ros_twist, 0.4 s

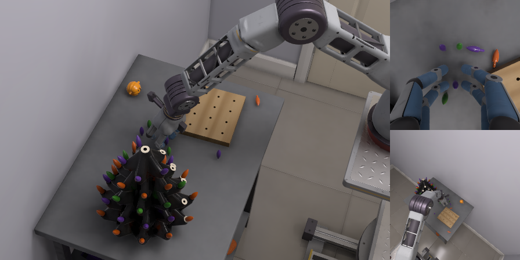R 914 217 33, 24 -9 -97, -35 -94 0, 24, tips 18 -20 146, 18 20 147, -18 20 147, -18 -20 146. Camera 486 1271 1545, 18 -58 -79, -93 -35 4

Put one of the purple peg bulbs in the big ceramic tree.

twist: {linear: {x: 0.002, y: -0.003, z: 0.000}, angular: {x: 0.00, y: 0.00, z: 0.00}}
gripper: {position: 0.019}
thumb: {thumb_x: 0.000, thumb_y: 0.008, thumb_z: 0.000}
index: {index_x: 0.000, index_y: -0.007, index_z: 0.000}
middle: {middle_x: 0.000, middle_y: -0.009, middle_z: 0.002}
ring: {ring_x: 0.000, ring_y: 0.009, ring_z: -0.001}
